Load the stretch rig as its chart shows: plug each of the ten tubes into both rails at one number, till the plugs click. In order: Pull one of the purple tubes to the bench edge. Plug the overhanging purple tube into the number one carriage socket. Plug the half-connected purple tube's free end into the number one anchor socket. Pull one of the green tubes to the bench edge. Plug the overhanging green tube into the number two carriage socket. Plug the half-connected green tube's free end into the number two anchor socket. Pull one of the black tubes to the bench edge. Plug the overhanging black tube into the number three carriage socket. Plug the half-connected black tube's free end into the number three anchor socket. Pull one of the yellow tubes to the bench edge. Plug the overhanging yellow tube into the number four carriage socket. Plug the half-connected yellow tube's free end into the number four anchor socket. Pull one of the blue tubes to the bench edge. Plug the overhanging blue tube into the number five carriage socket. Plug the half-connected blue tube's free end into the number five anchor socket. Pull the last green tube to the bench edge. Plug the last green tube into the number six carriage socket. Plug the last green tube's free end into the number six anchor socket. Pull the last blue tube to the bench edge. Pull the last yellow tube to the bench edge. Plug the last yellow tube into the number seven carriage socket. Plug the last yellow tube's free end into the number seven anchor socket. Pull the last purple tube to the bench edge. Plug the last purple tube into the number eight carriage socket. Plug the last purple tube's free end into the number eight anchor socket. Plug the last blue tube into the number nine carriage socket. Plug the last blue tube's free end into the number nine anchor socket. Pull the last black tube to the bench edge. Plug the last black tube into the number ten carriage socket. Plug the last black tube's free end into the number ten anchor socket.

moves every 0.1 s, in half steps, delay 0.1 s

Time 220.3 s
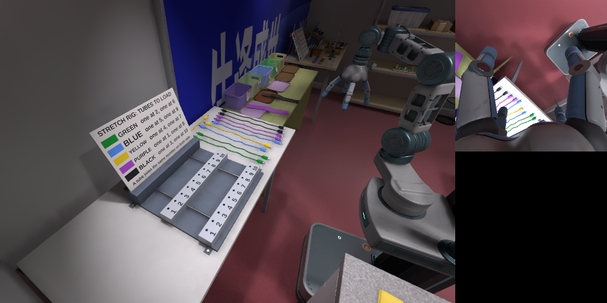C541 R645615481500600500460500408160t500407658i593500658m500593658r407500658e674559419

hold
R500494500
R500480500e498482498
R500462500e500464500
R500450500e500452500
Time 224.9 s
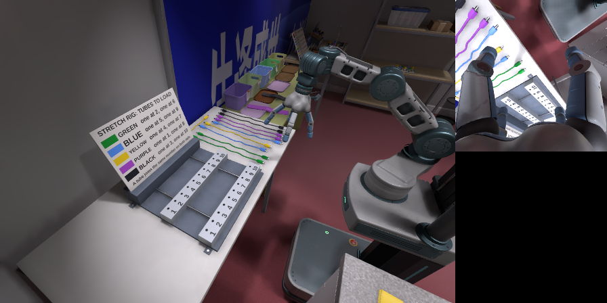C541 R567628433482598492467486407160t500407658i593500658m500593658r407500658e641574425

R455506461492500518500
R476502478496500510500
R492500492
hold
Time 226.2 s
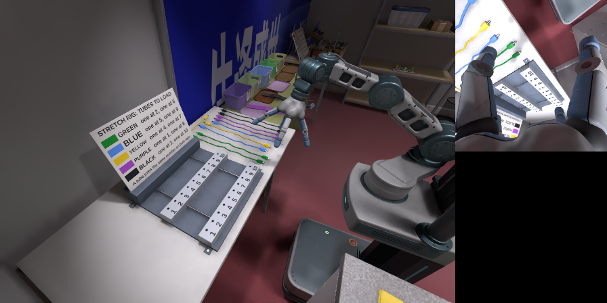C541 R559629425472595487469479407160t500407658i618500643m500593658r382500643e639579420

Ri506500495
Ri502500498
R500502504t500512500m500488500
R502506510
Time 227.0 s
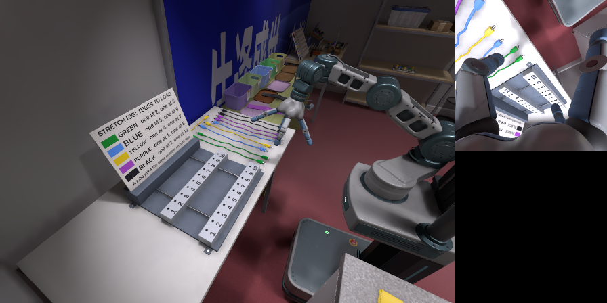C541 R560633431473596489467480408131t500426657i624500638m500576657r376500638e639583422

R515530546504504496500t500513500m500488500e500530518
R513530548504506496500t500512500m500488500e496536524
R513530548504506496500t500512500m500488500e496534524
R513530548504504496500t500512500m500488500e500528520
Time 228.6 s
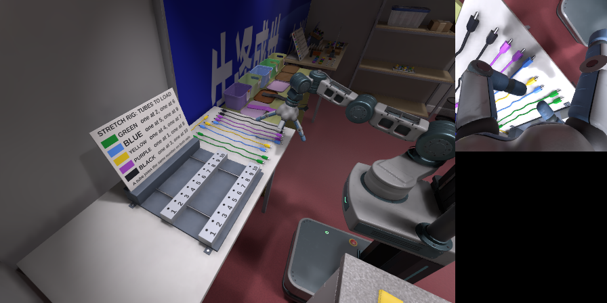C541 R572657470483599503454494411029t500479626i622500640m500526625r376500638e640607439

R513530546506504498500t500498502i502500498m500498503r499500499e506534498
R511526544506504498500t500502500i500500501m500499500r501500501e510526478
R509522536506504498500t500498502i503500498m500502503r498500498e506518472
R508516524t500499501m500501502e502514478
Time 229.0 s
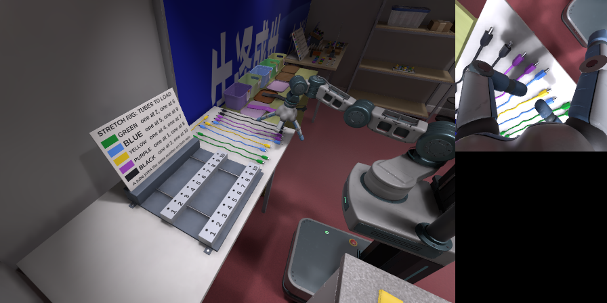C541 R574664480486599506452498413025t500479626i623500639m500523626r377500639e641613438

R506508514m500500502e502514486
hold
hold
hold
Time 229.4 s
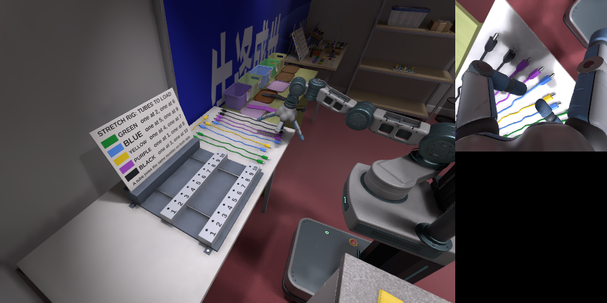C541 R575665482486599507451500413027t500477627i624500638m500523628r376500638e641614436

hold
hold
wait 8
R498500502
R494498506
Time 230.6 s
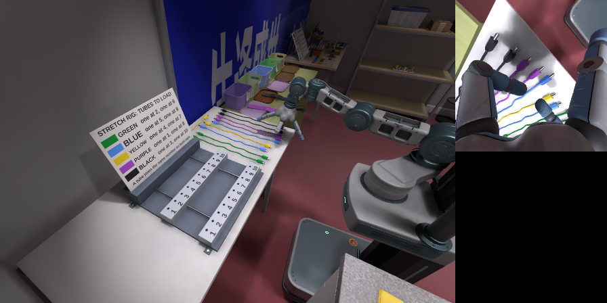C541 R575665482486599508451500413027t500477627i624500638m500523628r376500638e641614436

R488498510498500500500
R484496512498500502500
R482494516498500502500e492460516
R480494516496500502500
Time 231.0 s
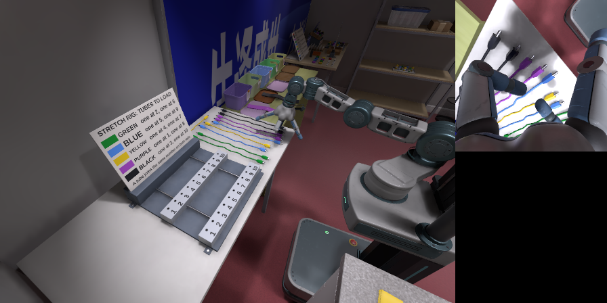C541 R573664484485599507451499413027t500477627i624500638m500523628r376500638e640612439

R478494518496500502500
R478494518498500502500
R482494516498502502500
R482492514498502504500e490416512
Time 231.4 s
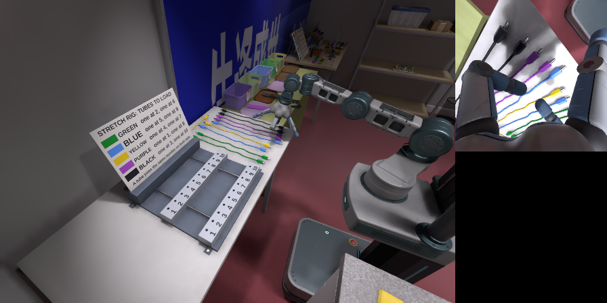C541 R569663488484599504451496413027t500477627i624500638m500523628r376500638e637605444

R486496512
R492494508
Re488420508
R500498500e494412504
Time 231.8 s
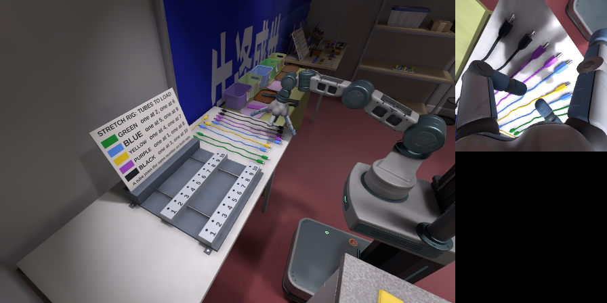C541 R566663490483598503451494413027t500477627i624500638m500523628r376500638e635594446

R504500494
R512500488502500498500
R518500486
R520504484504500498500
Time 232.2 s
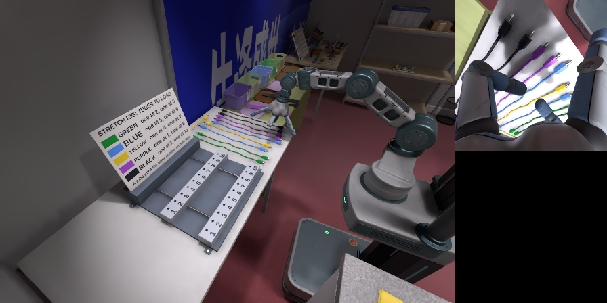C541 R567663489483598503451494413027t500477627i624500638m500523628r376500638e635582445

R520506484504500498500e478376500
R522506482504500498500e466352505
R522512476504498496500e470386495
R529516467e488440482
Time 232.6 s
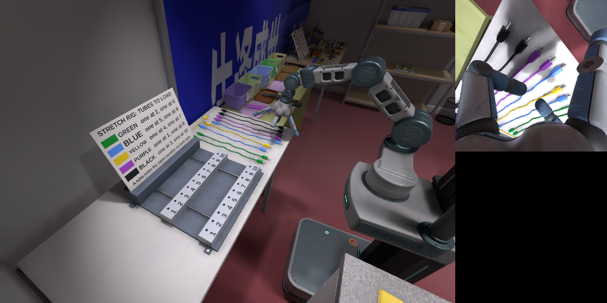C541 R570664487483598506451497413027t500477627i624500638m500523628r376500638e632564444

R526500476504500496500e496466484
R520506488e496484492
R510506492
hold
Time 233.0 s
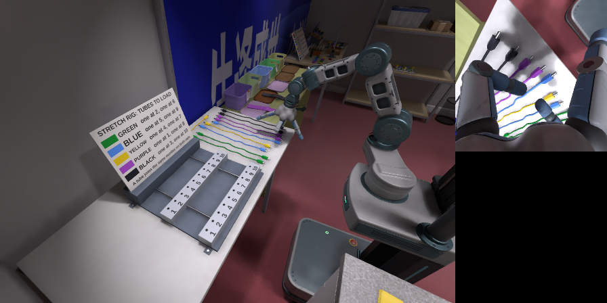C541 R574665483485599508451499413027t500477627i624500638m500523628r376500638e631559442

R504500498
hold
hold
hold
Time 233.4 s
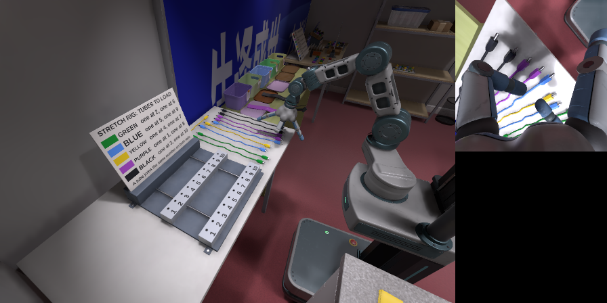C541 R575665482486599508451500413027t500477627i624500638m500523628r376500638e632559442

R516514492500498498500
R530530483
R540550479
R538562481
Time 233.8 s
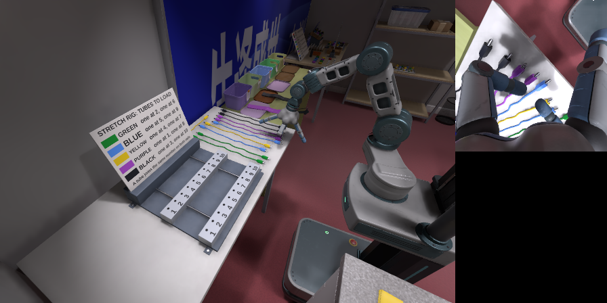C541 R580671479486599508452500412027t500477627i624500638m500523628r376500638e633559442

R524560488
R508546494
R496532502
R490520506
